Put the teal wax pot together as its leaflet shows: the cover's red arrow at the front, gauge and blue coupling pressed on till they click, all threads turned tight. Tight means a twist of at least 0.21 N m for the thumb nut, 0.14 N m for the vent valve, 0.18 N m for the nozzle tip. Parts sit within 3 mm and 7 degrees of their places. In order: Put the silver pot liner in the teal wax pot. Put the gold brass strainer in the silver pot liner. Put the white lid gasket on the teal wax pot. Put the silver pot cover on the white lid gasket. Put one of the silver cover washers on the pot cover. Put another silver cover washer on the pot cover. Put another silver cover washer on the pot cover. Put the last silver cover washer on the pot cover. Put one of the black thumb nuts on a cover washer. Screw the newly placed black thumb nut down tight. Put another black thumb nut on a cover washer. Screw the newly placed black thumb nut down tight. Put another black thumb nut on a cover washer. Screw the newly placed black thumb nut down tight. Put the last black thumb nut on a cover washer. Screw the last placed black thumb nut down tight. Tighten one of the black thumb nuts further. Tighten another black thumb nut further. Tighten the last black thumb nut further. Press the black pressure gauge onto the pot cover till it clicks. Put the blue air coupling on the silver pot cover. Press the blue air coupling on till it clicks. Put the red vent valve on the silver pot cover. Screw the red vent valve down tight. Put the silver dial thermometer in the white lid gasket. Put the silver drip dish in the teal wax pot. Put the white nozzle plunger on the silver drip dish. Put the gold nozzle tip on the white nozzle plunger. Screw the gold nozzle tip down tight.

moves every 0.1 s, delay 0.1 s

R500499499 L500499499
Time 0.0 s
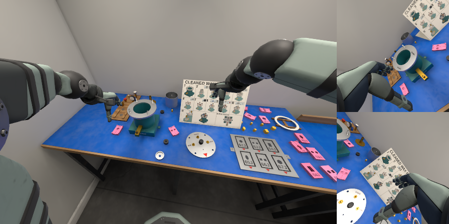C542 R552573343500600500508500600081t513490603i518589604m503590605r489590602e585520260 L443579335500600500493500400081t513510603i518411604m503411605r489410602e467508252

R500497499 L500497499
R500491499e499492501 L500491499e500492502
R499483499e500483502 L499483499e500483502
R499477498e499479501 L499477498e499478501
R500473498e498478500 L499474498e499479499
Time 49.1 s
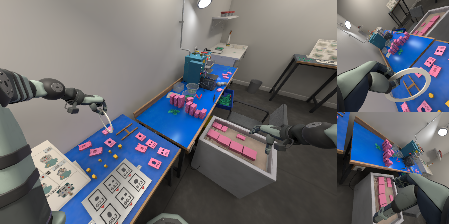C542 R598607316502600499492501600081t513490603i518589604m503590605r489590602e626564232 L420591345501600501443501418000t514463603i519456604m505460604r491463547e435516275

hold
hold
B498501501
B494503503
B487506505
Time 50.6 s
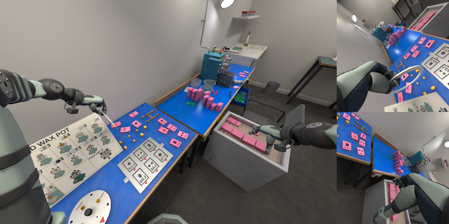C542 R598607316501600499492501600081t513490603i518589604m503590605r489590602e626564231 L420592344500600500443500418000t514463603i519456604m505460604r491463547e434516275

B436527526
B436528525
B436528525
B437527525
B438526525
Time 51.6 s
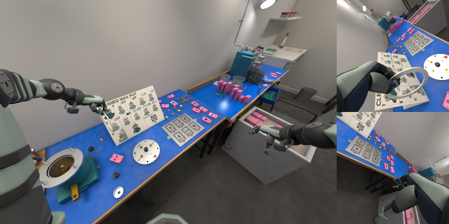C542 R599607317502600499492501600081t513490603i518589604m503590605r489590602e626564233 L420592345500600500443501418000t514462603i519456604m505460604r491463547e435517276

B464516514
B470513512
B477510509
B484507506
B490505504
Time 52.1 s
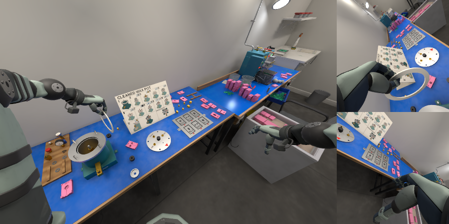C542 R599607317502600499492501600081t513490603i518589604m503590605r489590602e627564234 L420592345501600500443501418000t514462603i519456604m505460604r491463547e435517277

hold
hold
hold
hold
hold
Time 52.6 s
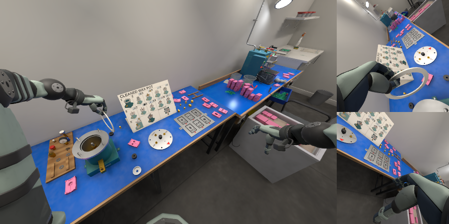C542 R598607316502600499492502600081t513490603i518589604m503590605r489590602e626563232 L420592345500600500443500418000t514462603i519456604m505460604r491463547e434517275

hold
L499499498
hold
hold
hold
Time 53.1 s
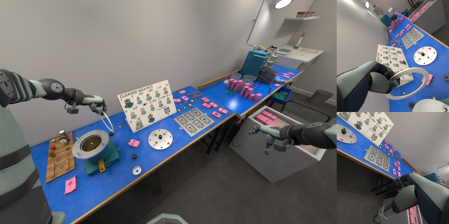C542 R598607316502600499492501600081t513490603i518589604m503590605r489590602e626564232 L420591345500600500443500418000t514462603i519456604m505460604r491463547e435517276

L499505500500501500500
L499512501500503500500
L498520503500505500500
L498525505500506500500
L498522504500505500500
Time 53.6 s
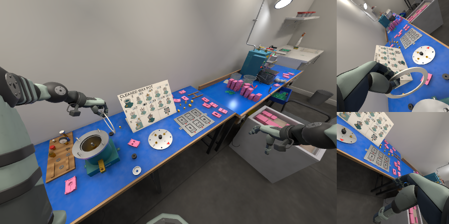C542 R598607316501600499492501600081t513490603i518589604m503590605r489590602e626564232 L420597346500600500440500420000t514462603i519456604m505460604r491463547e433519279

L498515502500503500500
L499507499
hold
L500499498
hold
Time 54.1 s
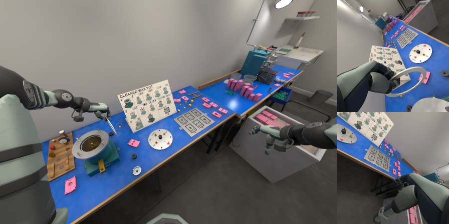C542 R598607316502600499492501600081t513490603i518589604m503590605r489590602e626564232 L419604347500600500436500423000t514462603i519456604m505460604r491463547e431523283

hold
hold
hold
L500499500
hold
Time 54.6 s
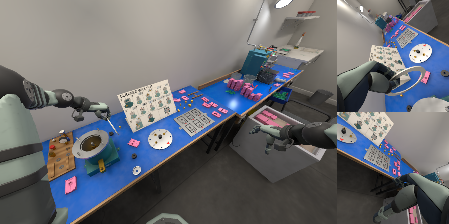C542 R598607316502600499492501600081t513490603i518589604m503590605r489590602e626564232 L419604347500600500436500423000t514462603i519456604m505460604r491463547e431523283

hold
hold
L494501494500501500500
L487502490
L483501488
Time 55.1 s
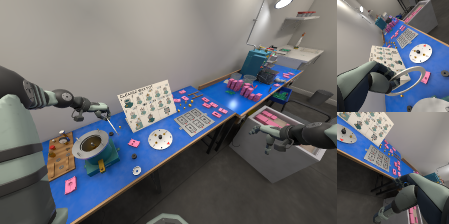C542 R598607316501600499492501600081t513490603i518589604m503590605r489590602e626564232 L419604347500600500435500424000t514462603i519456604m505460604r491463547e430523283

L481501486
L480500485
L479500485
L476500483
L473501481
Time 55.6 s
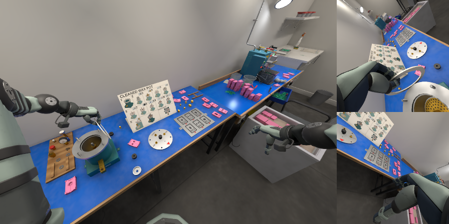C542 R598607316501600499492501600081t513490603i518589604m503590605r489590602e626564232 L409605340500600500435500424000t514462603i519456604m505460604r491463547e424523280

L471502480
L471505480500501500500
L474511482500505500500
L476518483500508500500
L479524485500510500500
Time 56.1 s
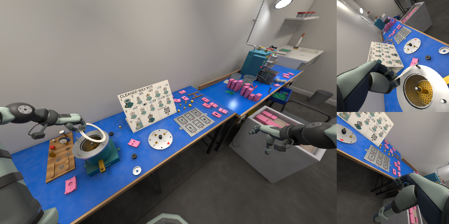C542 R598607316501600499492501600081t513490603i518589604m503590605r489590602e626564232 L394608330500600500433500426000t514463603i519456604m505460604r491463547e413526276

L482526488500511500500
L486525490500510500500
L489523491500508500500
L491518492500506501500
L492512493500504501500e488509495
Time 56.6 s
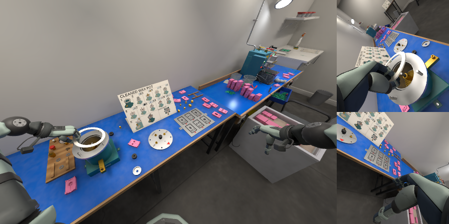C542 R599607316502600499492501600081t513490603i518589604m503590605r489590602e626564232 L385621323500600500420500440000t514463603i519456605m505460604r491463547e401538278

L494506495
L495501495
L497500496
hold
hold
